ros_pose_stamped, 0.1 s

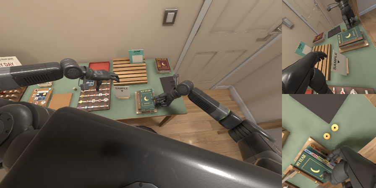R 336 8 74, -33 86 -39, 15 -36 -92, 30, tips 15 25 124, 24 69 125, 6 71 125, -10 40 66, -21 39 59. L 307 315 162, 0 0 -100, -73 68 0, 96, tips 15 23 117, 21 -117 118, 4 -118 119, -13 -118 115, -28 -115 94. Base. Head 17 62. Camera 52 20 669, 45 14 -88, 29 -96 0
right_pose: {position: {x: 0.3363, y: 0.0084, z: 0.0740}, orientation: {x: -0.820, y: -0.156, z: 0.099, w: 0.542}}
right_gripper: {position: 0.0297}
right_thumb: {thumb_x: 0.0152, thumb_y: 0.0253, thumb_z: 0.1238}
right_index: {index_x: 0.0236, index_y: 0.0690, index_z: 0.1251}
right_middle: {middle_x: 0.0061, middle_y: 0.0709, middle_z: 0.1254}
right_ring: {ring_x: -0.0096, ring_y: 0.0404, ring_z: 0.0659}
right_little: {little_x: -0.0211, little_y: 0.0392, little_z: 0.0595}
left_pose: {position: {x: 0.3073, y: 0.3147, z: 0.1625}, orientation: {x: 0.399, y: -0.917, z: 0.000, w: 0.000}}
left_gripper: {position: 0.0960}
left_thumb: {thumb_x: 0.0150, thumb_y: 0.0233, thumb_z: 0.1171}
left_index: {index_x: 0.0210, index_y: -0.1170, index_z: 0.1177}
left_middle: {middle_x: 0.0039, middle_y: -0.1175, middle_z: 0.1189}
left_ring: {ring_x: -0.0125, ring_y: -0.1180, ring_z: 0.1149}
left_little: {little_x: -0.0283, little_y: -0.1149, little_z: 0.0944}
base: {forward: 0.0000, left: 0.0000, turn_left: 0.000}
head: {pan: 0.295, tilt: 1.080}

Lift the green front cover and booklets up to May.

right_pose: {position: {x: 0.3375, y: 0.0194, z: 0.0775}, orientation: {x: -0.798, y: -0.151, z: 0.106, w: 0.573}}
right_gripper: {position: 0.0031}
right_thumb: {thumb_x: 0.0172, thumb_y: 0.0463, thumb_z: 0.1178}
right_index: {index_x: 0.0226, index_y: 0.0590, index_z: 0.1221}
right_middle: {middle_x: 0.0061, middle_y: 0.0599, middle_z: 0.1214}
right_ring: {ring_x: -0.0096, ring_y: 0.0404, ring_z: 0.0629}
right_little: {little_x: -0.0211, little_y: 0.0392, little_z: 0.0575}
left_pose: {position: {x: 0.3071, y: 0.3147, z: 0.1625}, orientation: {x: 0.399, y: -0.917, z: 0.000, w: 0.000}}
left_thumb: {thumb_x: 0.0151, thumb_y: 0.0230, thumb_z: 0.1172}
left_index: {index_x: 0.0211, index_y: -0.1169, index_z: 0.1171}
left_middle: {middle_x: 0.0039, middle_y: -0.1183, middle_z: 0.1185}
left_ring: {ring_x: -0.0126, ring_y: -0.1179, ring_z: 0.1146}
left_little: {little_x: -0.0281, little_y: -0.1152, little_z: 0.0941}
base: {forward: -0.0001, left: 0.0000, turn_left: 0.000}
